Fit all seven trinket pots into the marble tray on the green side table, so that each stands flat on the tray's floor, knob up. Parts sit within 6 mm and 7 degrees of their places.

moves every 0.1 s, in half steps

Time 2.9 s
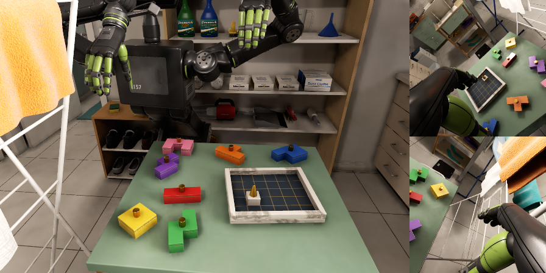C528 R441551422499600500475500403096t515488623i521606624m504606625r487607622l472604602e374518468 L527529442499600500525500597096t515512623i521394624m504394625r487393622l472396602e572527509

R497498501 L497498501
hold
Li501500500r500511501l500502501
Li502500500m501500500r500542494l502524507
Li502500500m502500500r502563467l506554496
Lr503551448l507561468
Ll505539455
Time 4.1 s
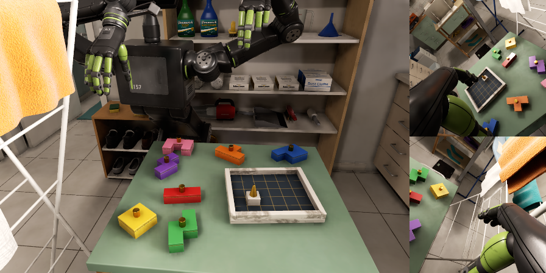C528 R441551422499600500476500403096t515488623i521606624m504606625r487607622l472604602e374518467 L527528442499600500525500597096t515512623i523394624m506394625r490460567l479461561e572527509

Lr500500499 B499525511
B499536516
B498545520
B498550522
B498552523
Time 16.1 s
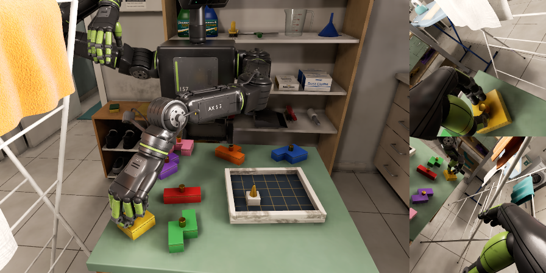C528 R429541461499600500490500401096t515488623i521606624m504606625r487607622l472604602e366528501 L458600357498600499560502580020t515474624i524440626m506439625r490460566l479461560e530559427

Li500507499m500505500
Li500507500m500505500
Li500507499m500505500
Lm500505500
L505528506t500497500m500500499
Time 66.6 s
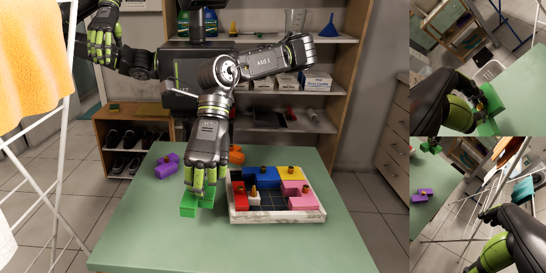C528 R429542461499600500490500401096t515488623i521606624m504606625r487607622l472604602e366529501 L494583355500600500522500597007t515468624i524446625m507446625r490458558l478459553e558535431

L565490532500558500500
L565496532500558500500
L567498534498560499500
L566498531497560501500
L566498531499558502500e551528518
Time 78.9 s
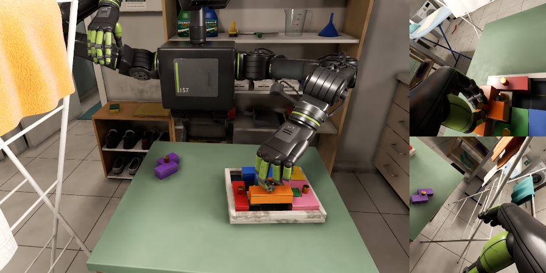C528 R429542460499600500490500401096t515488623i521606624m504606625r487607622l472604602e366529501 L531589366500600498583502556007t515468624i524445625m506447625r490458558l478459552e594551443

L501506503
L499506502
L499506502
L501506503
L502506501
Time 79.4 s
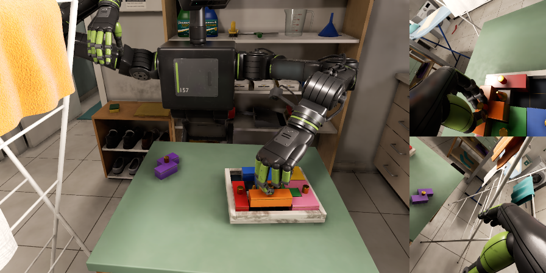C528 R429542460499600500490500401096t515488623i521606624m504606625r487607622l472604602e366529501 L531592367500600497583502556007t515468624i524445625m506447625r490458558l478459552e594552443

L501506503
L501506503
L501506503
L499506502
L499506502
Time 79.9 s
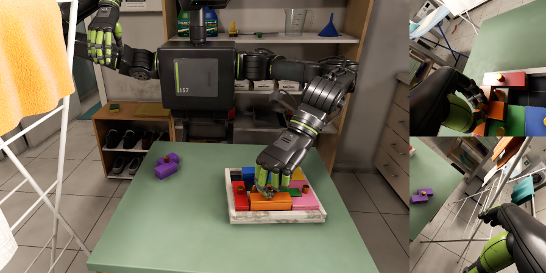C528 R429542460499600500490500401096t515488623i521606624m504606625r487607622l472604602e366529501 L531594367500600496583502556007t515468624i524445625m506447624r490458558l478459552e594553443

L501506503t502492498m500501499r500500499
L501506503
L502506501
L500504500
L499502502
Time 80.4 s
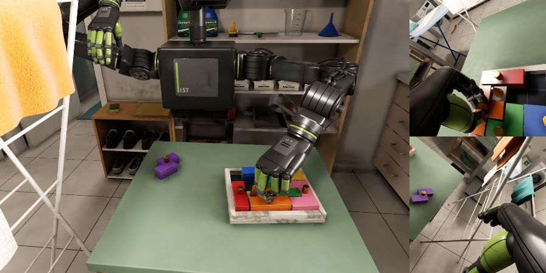C528 R429542460499600500490500401096t515488623i521606624m504606625r487607622l472604602e366529501 L532597366500600496583502556007t515467624i524445626m506447624r490458557l478459552e594554443

hold
hold
hold
L502498501499502502500t501496499i499503499m500501500
L502498501499504502500t499500500i500501500m500501500
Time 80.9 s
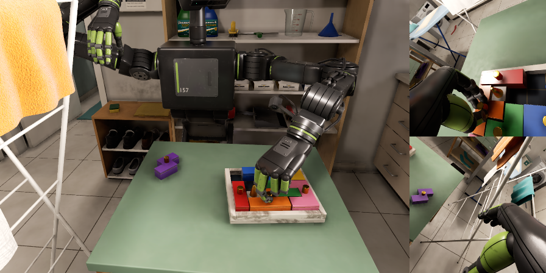C528 R429542460499600500490500401096t515488623i521606624m504606625r487607622l472604602e366529501 L531597366499600496583503555007t515468624i524445626m506446625r490458557l478459552e594555443

Lt500502500i500498500m500498500
Lt500504500i500496500m500495500
Lt500505500i500491500m500490500r500500502l500500502
Lt500503500i500492500
Lt500499500i500496500r500502506l501502505
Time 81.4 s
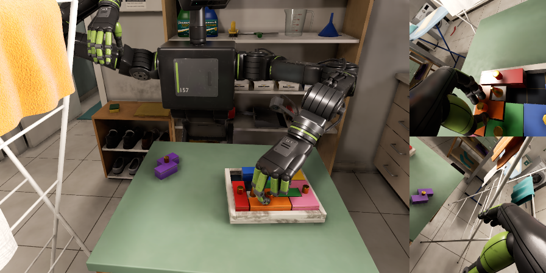C528 R429542461499600500490500401096t515488623i521606624m504606625r487607622l472604602e366529501 L531597366499600496584503555021t515473624i524436626m506437625r490458559l478459554e594555443

L499496502r500502505l501501504
L499488502r500501504l500500503
L499476504m500500501r500500502l500500502
L493460507r500500502
L483452515t500505500i500495499m500494500e496472499
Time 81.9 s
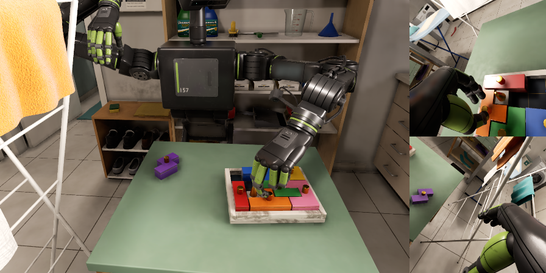C528 R429542460499600500490500401096t515488623i521606624m504606625r487607622l472604602e366529501 L530591367499600496584503555020t515471624i524436626m506436626r490460565l479461559e594553443

L460460531i500495500l500500501
L438474545503500499500r500500501
L424488554i500498500m500499500
L418496560
L415502560e482482490
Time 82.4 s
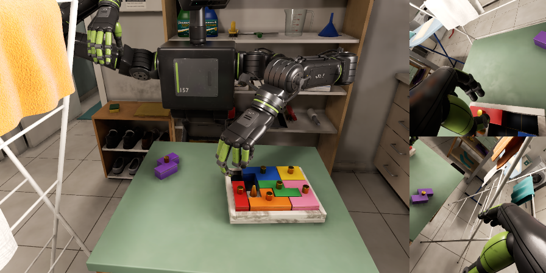C528 R429542461499600500490500401096t515488623i521606624m504606625r487607622l472604602e366529501 L512587380500600497584502555030t515475624i524431625m506431625r490460566l478461559e592548442

L415502560503500499500e475476487
L415502560
L415502560
L417502562502500501500
L418502560
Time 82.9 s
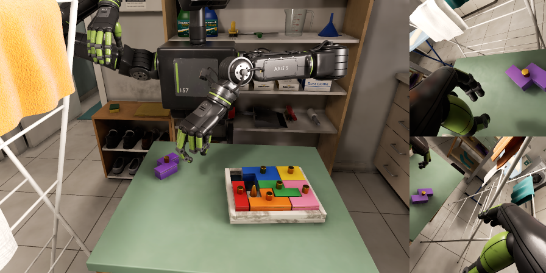C528 R429542461499600500490500401096t515488623i521606624m504606625r487607622l472604602e366529501 L489588397500600498583501555030t515475624i524431625m506431625r490460566l478461559e583543437

L418504560502500501500e444476479
L419508558503500499500
L429514551
L445522542502500501500
L467524526
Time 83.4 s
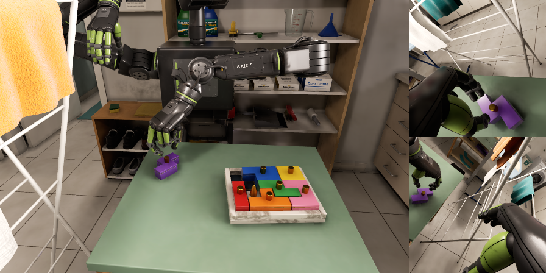C528 R428542461499600500490500401096t515488623i521606624m504606625r487607622l472604602e366529501 L470593410500600500583500555030t515475624i524431625m506431625r490460566l478461559e568539432

L487520513
L498510506
hold
hold
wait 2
L504498501
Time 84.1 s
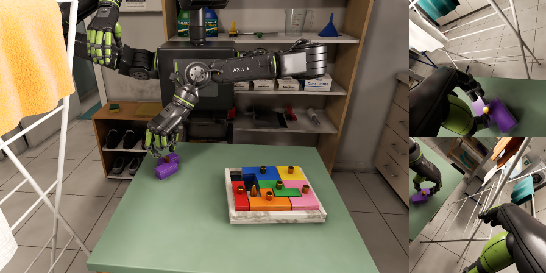C528 R429542461499600500490500401096t515488623i521606624m504606625r487607622l472604602e366529501 L469595411500600500583500555030t515475624i524431625m506431625r490460566l478461559e566540431

L506498499
hold
hold
hold
L502504501t500498500
L502510501t501494499i499502500m500502500r500500498l501500498
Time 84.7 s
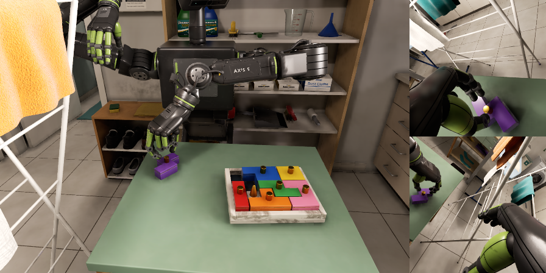C528 R429542461499600500490500401096t515488623i521606624m504606625r487607622l472604602e366529501 L469596411500600500583500555029t515475624i524431625m506431625r490460566l478461559e567541431

L504518501t500495500i500504500m500504500r499500500l501500500
L504524501i500504500m500504500r500500501
L504522501t500498500i500504500m500504500r500500501
L503514499t500497500i500504500m500504500
L503504499t500497500i500504500m500504500
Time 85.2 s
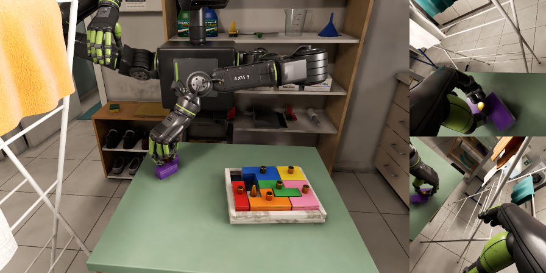C528 R429542461499600500490500401096t515488623i521606624m504606625r487607622l472604602e366529501 L470601410500600500583500555017t515469624i524437625m506437625r490460566l479461559e567544430

Lt500497500i500505500m500505500
Lt500503500i500505500m500505500
Lt500503500i500505500m500505500
Li500505500m500505500
Li500505500m500505500
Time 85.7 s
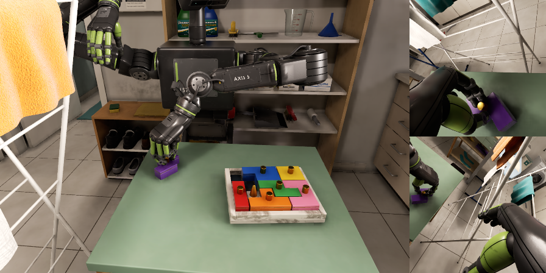C528 R429542461499600500490500401096t515488623i521606624m504606625r487607622l472604602e366529501 L470601411500600500583500555011t515471624i524444626m506445625r490460566l479461559e567544430

Li500506500m500505500
Lt500498500i500501500m500500499
Lt500494499i499502499m500500499r500500498l500500499
Li499500499r500500497l500500497
L502496501t501494499i499503499m500502500r500500497
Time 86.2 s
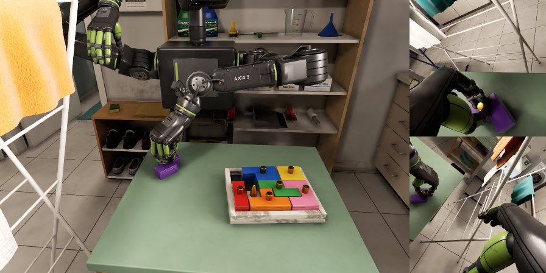C528 R429542461499600500490500401096t515488623i521606624m504606625r487607622l472604602e366529501 L470601411500600500583500555008t515469624i524445626m506447624r490460564l479461557e567544430

L502488501t501496499r500500497
L502474501i499505499l500499498e499480504
L504452501r500499498
L511436498500496500500t501495499i499504498
L526434491500488500500t501493499i499505498m500502499r500499498
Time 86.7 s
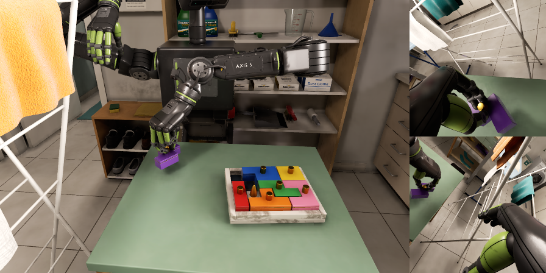C528 R429542461499600500490500401096t515488623i521606624m504606625r487607622l472604602e366529501 L471590410500600500582500557007t515469624i524446626m506448625r490459561l478460555e568539432

L543442483500482500500l500500499
L560458476500472500500t501492498r500499498l500500498
L572474469500466500500i499506498m500503499r500499498e545482526
L579486467500464500500l500499498e545488526
L579494467503464499500e545496523
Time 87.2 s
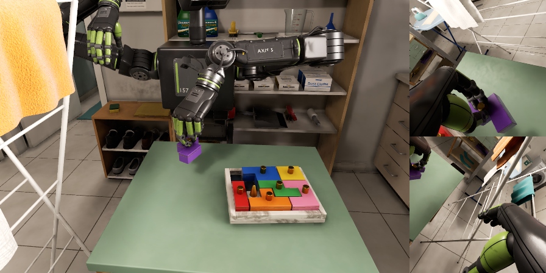C528 R429542461499600500490500401096t515488623i521606624m504606625r487607622l472604602e366529501 L489582402500600500562500578006t515469624i524446626m507448625r490458558l478459553e579534438

L577496465501464498500e540496523
L577498465500462500500
L579498467500462500500
L579498467500464500500
L576500467501464498500
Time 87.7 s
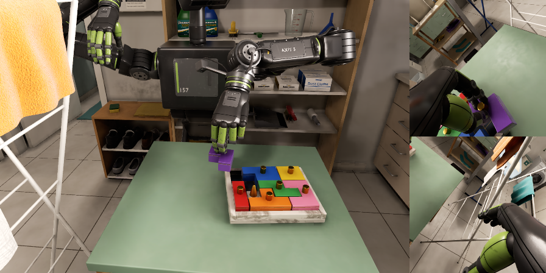C528 R429542461499600500490500401096t515488623i521606624m504606625r487607622l472604602e366529501 L507582393499600500535500594006t515469624i524446626m507448625r490458558l478459552e589535444

L570502468501466498500
L557512474498474499500e518504512
L544522482498482499500e515506510
L525524493500490500500
L508522498t502492498r500500499
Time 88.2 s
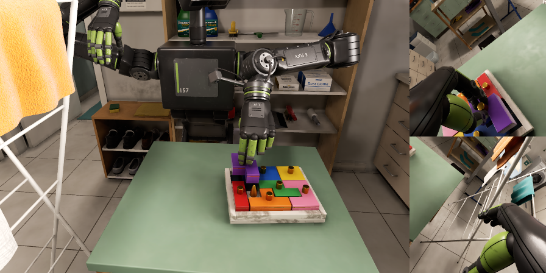C528 R429542461499600500490500401096t515488623i521606624m504606625r487607622l472604602e366529501 L521587386499600500513500599006t515469624i524446626m507448625r490458558l478459552e594537447

L499514502
L499504502
hold
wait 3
L499496502
hold
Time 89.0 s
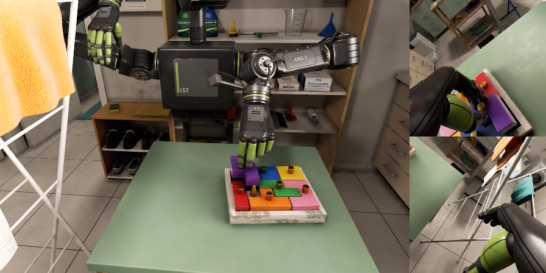C528 R429542461499600500490500401096t515488623i521606624m504606625r487607622l472604602e366529501 L521589386499600500513500599006t515469624i524446626m507449625r490458557l478459552e594538446

hold
hold
L501498503498500496500
L499500504494500491500
L498504503493500493500
L501506503
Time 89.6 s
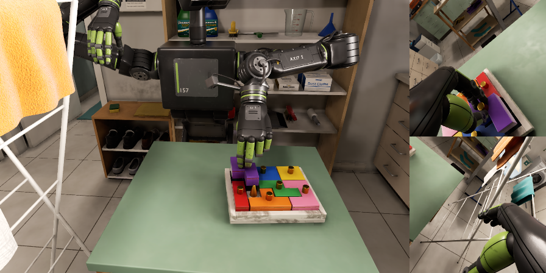C528 R429542461499600500490500401096t515488623i521606624m504606625r487607622l472604602e366529501 L521589386503600497513502599006t515469624i524446626m507449625r490458557l478459552e593537446

L501508503
L502508501
L502508501
L502508501
L501508503
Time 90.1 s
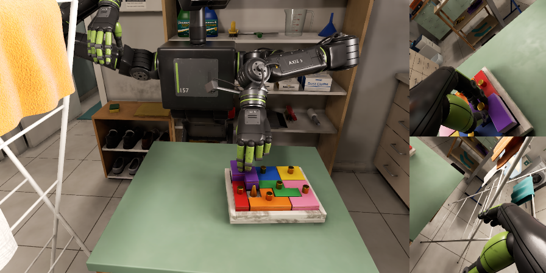C528 R429542461499600500490500401096t515488623i521606624m504606625r487607622l472604602e366529501 L521592386504600497513503599006t515469624i524446626m507449625r490458557l478459552e593538445

L501508503
L502508501
L500506500
L500506500
L501506503t503492498m499503498
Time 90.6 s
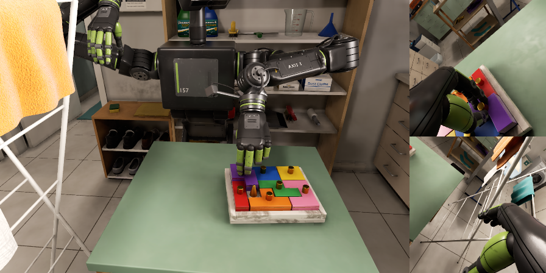C528 R429542461499600500490500401096t515488623i521606624m504606625r487607622l472604602e366529501 L521594386504600497513503599006t515469624i524446626m507449625r490458557l478459552e593540445

L501508503
L502506501
L502506501
L502506501
Lm500501500
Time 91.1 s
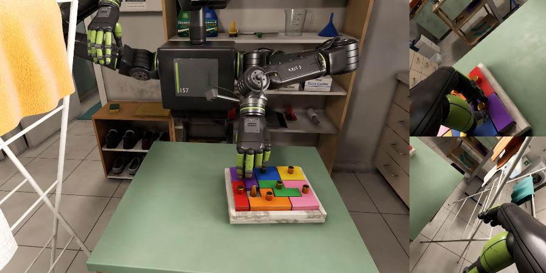C528 R429542461499600500490500401096t515488623i521606624m504606625r487607622l472604602e366529501 L521597386503600497513503599006t516469624i524446626m506450624r490458557l478459552e593541445

hold
L499498502
hold
hold
L502498501500502500500t501496499i499503499m500501500
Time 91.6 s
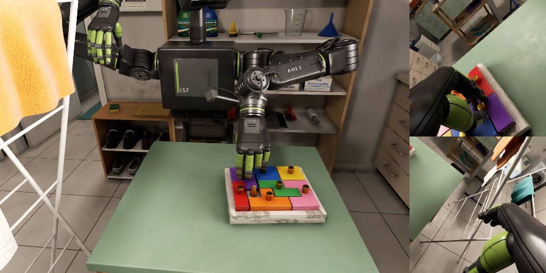C528 R429542461499600500490500401096t515488623i521606624m504606625r487607622l472604602e366529501 L521597386503600496513503599006t516469624i524446626m506450624r490458557l478459552e593541445

Lt501500500i500500501m500501500
L501500503500502500500t500502500i500498500m500498500
Lt500504500i500496500m500495500
Lt500506500i499492498m500487500r500500502l500500502
L500498500t500503500i500489498m500486500l501501504
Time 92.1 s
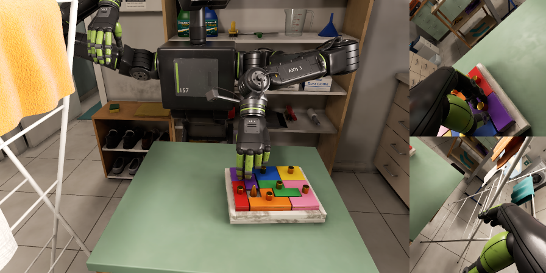C528 R429542461499600500490500401096t515488623i521606624m504606625r487607622l472604602e366529501 L521597387503600497515503599014t516472624i524442626m506444624r490458558l478459552e594541445

Lt499500500i500492499m500491501r500502506l500500503
L502496501t499498500i500498500m500497501l501502504
L501486503t499497500r500501504
L501472503l501501503e499482504
L503448507t500498500r500500502l500500502e500472510
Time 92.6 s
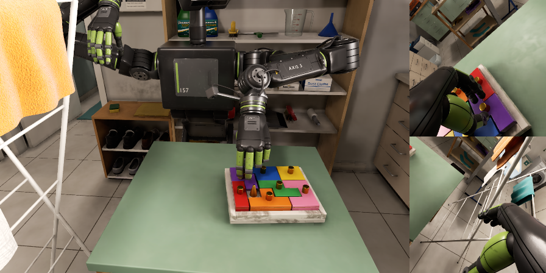C528 R429541461499600500490500401096t515488623i521606624m504606625r487607622l472604602e366529501 L521594387503600497515503599021t515471624i524436625m506436625r490460564l479461558e594539445

L505426513t500506500i500494500m500493500e503466517
L513414533t500512500i500488500m500488500
L523412552
L526424561t500507500
L524438557
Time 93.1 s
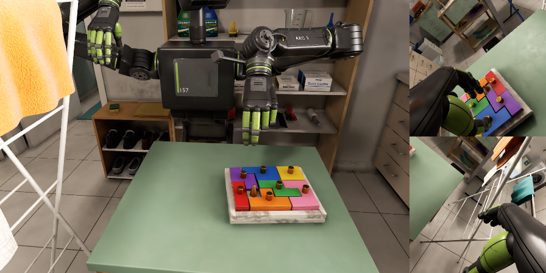C528 R429542461499600500490500401096t515488623i521606624m504606625r487607622l472604602e366529501 L525573396503600496515503599043t515482624i524424625m506424625r490460565l479461559e599532453

L518458541
L510474524
L505488511
hold
hold
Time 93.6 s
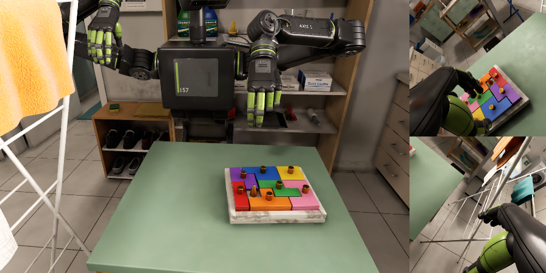C528 R429542461499600500490500401096t515488623i521606624m504606625r487607622l472604602e366529501 L528567403503600497515503599044t515483624i524424625m506424625r490460565l479461559e602531457

hold
hold
L500500500
hold
hold
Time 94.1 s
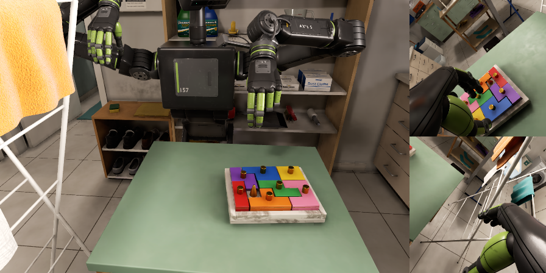C528 R429541461499600500490500401096t515488623i521606624m504606625r487607622l472604602e366529501 L528567403503600497515503599044t515483624i524424625m506424625r490460565l479461559e602531457

hold
hold
hold
hold
hold
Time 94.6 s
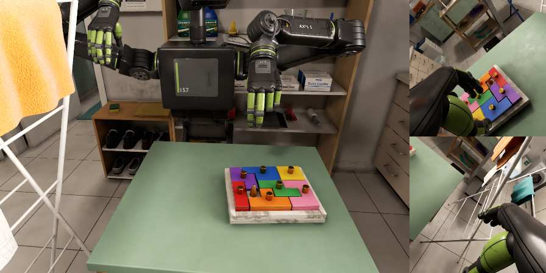C528 R429542461499600500490500401096t515488623i521606624m504606625r487607622l472604602e366529501 L528567403503600497515503599044t515483624i524424625m506424625r490460565l479461559e602531457

done
